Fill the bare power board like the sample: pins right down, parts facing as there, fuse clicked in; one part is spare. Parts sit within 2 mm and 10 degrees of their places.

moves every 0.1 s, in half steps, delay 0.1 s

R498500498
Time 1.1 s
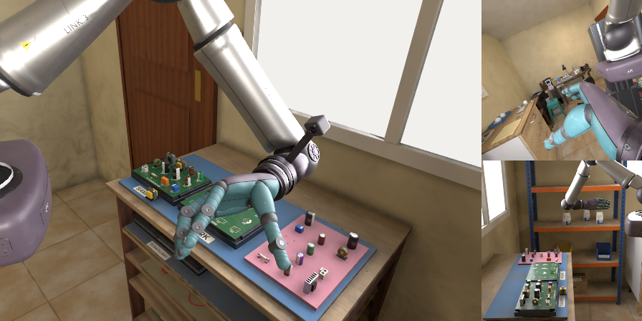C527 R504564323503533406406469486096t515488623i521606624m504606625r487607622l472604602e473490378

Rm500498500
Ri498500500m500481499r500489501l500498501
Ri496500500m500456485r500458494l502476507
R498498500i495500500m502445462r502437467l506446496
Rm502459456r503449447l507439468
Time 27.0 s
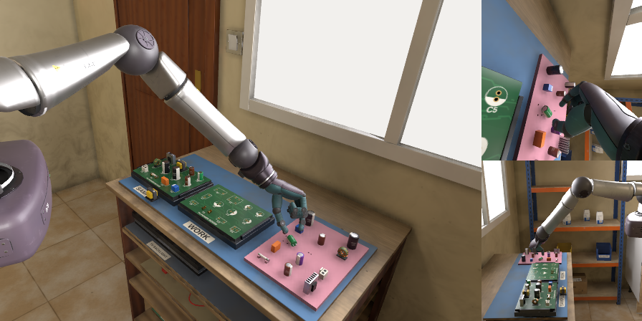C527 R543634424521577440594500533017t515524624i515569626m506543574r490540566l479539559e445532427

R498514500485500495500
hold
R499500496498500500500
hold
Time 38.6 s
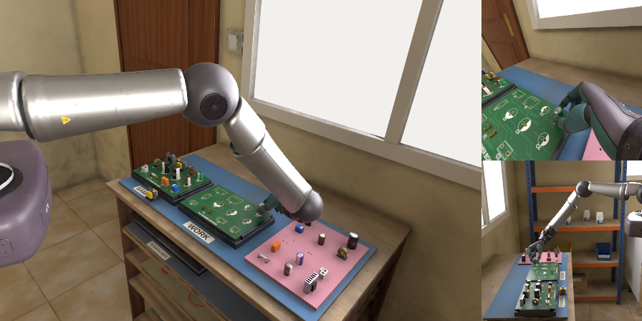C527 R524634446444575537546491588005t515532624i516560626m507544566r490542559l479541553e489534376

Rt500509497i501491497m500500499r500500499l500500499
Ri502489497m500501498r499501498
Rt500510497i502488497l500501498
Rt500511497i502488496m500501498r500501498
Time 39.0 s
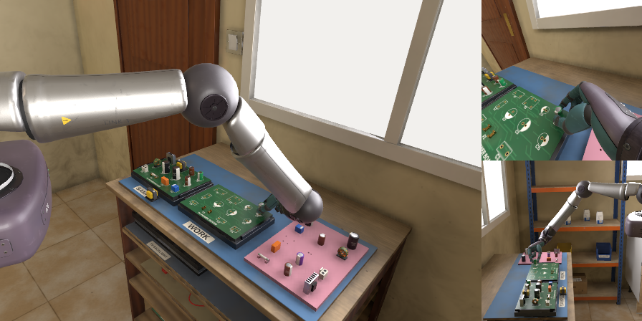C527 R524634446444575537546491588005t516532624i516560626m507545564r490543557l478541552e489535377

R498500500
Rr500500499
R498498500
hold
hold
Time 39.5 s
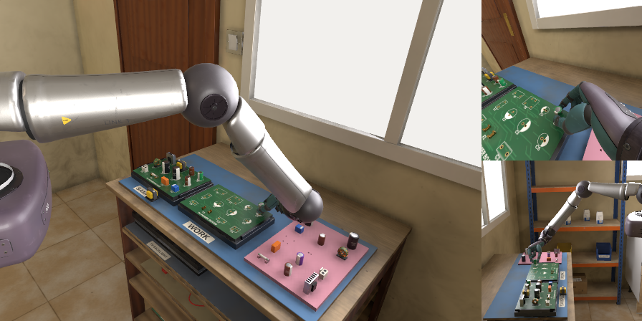C527 R525634446444575537546491588005t516532624i516559626m507545563r490543556l478542551e489535377

R498496500t500506498i501494498
R498492500t500505499i501495499m500499501r500499501l500499501
R498492498502502502500m500499502r500499502l500499502
R497494497m500499503r500499502
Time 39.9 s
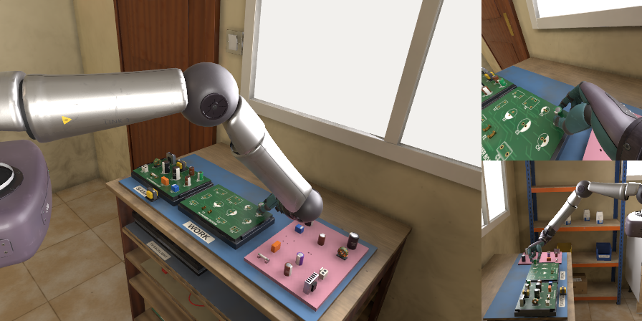C527 R524633447444575536546491588006t515532624i516560626m507545564r490542557l478541551e489534377

R497498495r500500502
R497502497
hold
R498504498
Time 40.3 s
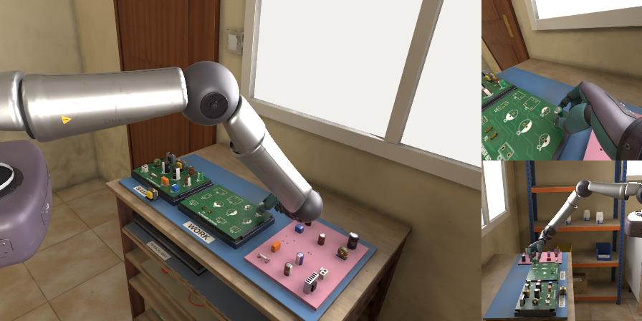C527 R524633446444574537547491588006t515531624i516560626m507544566r490542559l478541553e489534376

R498506498
R498508498
hold
Rt500506498i501493498l501500501
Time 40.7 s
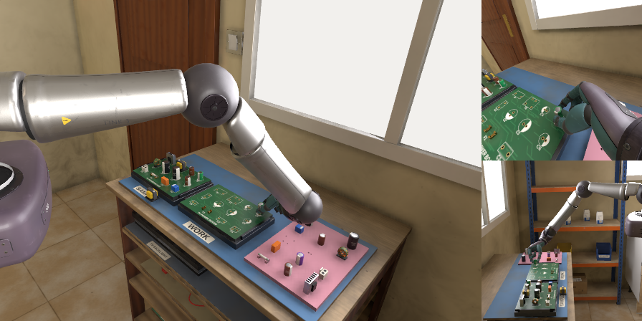C527 R524634446444574538547491588005t516532624i516560626m507544566r490542559l478541553e489535376

Rt500508498i501492498r500500499l501500500
Rt500509498i501490497m500500498l501500499
Rt500509497i501489496r500501498
Rt500510497i502488496m500501498r500501498l500501498
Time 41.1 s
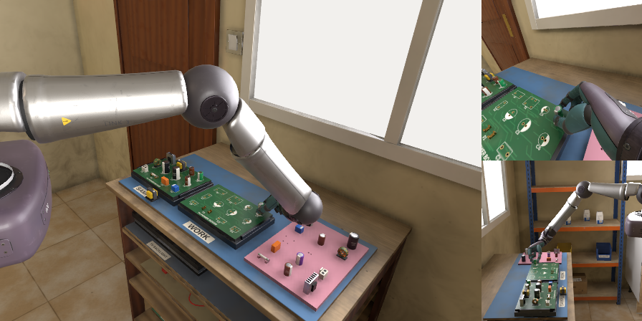C527 R524634446444574538547491588005t516533624i516560626m507544565r490542558l479541553e489535376

Rt500511497i502487496m500501498
R498500500i502488496
Rr500500499
hold
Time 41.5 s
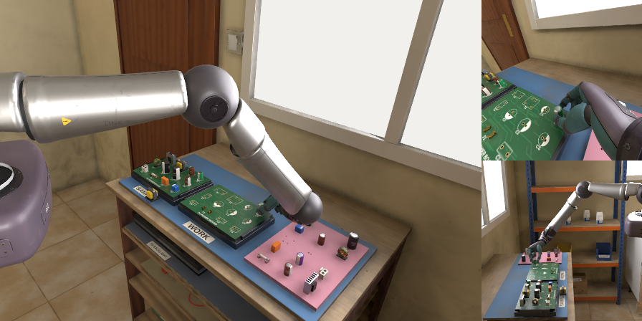C527 R524634446444574538547491588005t516532624i516560626m507545563r490543557l478542551e489535377

R498500500
hold
hold
R498496500
R498492500
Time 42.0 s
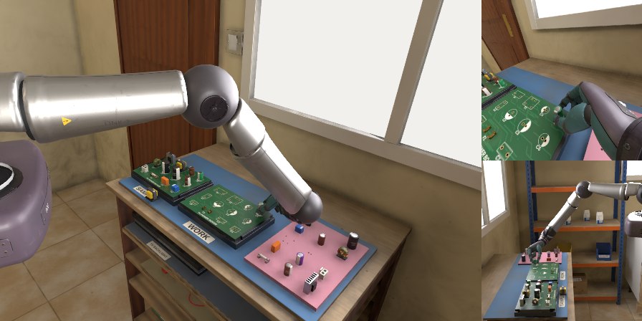C527 R524634446444574537547491588005t516532624i516559626m507545563r490543556l478542551e489535377

R498492498501502496500
R497494495503506497500t500508498i501492498
R497498493503506497500t500505499i500495499m500499501r500500501l500500501
Rm499499502r500499502l500499502
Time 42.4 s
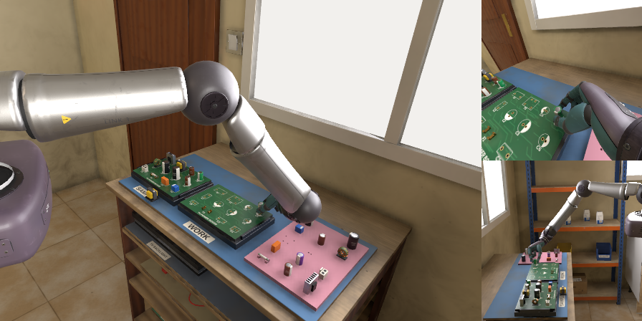C527 R524634446446574539549490587006t515532624i516560626m507545563r490543556l478542551e490533376

R498502498m499499503
R498504498r500499502
R498506498
R498508498
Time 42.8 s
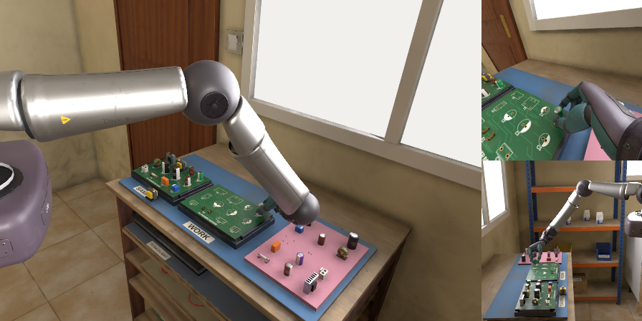C527 R524634446446574540549489586005t515532624i516560626m506544566r490542559l478541553e490533375

Rt500506498i501493498m500500501l501500501
Rt500507498i501492498l501500500
Rt500505498i501494498
Ri501493498
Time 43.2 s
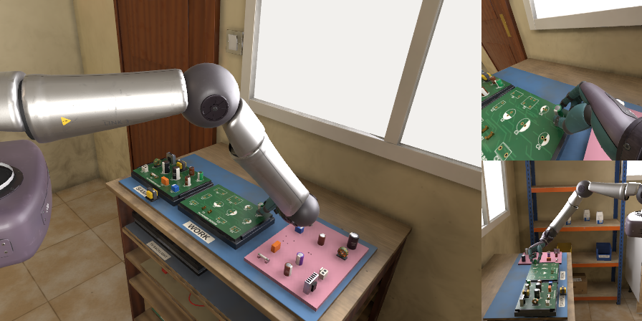C527 R524635446446574540549489586005t516532624i516560626m506544566r490542559l479541553e490534375

Rt500506498i501492497m500500499
Rt500505499i501494498
R498498500m501500500l500500501
R498494500m500500501
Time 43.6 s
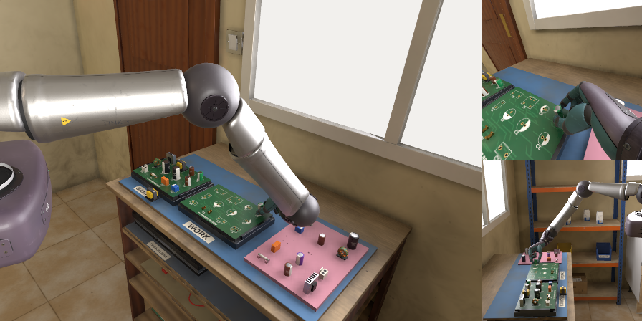C527 R524635446446574540549489586005t516532624i516560626m506544566r490542559l479541553e490534376

R498492498t500506499
R498494498498502502500
R500496498496504501500
R500500498
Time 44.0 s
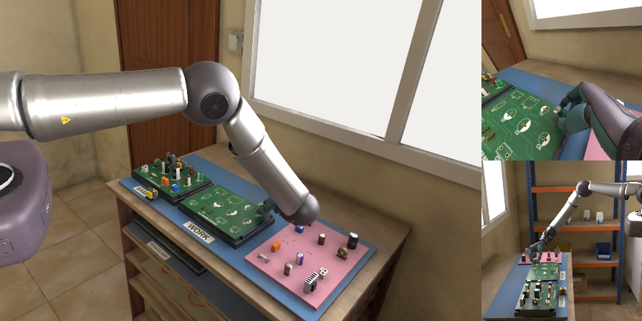C527 R524635446446575539550491586005t515531624i516560626m506544567r490542559l478541554e490533376

hold
R498502498
R498504498
R498508500
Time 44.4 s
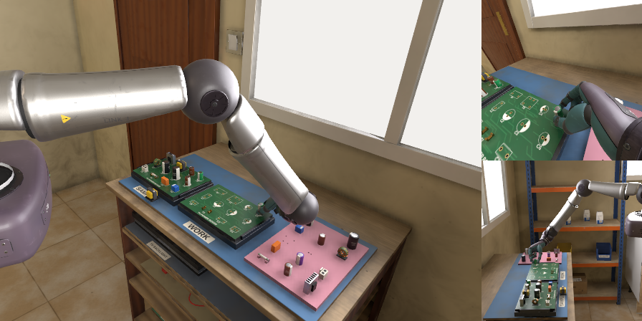C527 R524635446446575539551492586005t515532624i516560626m506544567r490542559l478541554e489533376

R498508500
hold
Rt500507498i500493498m500500499l500500499
Rt500508498i501491498m500500498r500501499
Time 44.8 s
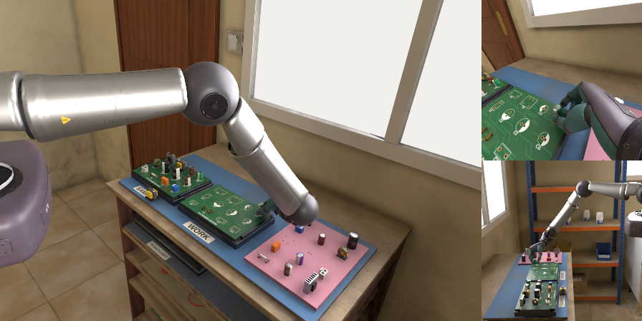C527 R524636446447575539551491586005t516532624i516560626m506544567r490542559l478541554e489534376

Rt500509497i501490497r499501498l500501498
Rt500510497i502489497m500501498
Rt500511497i502488496m500501498r500501498
R498500500l500500499
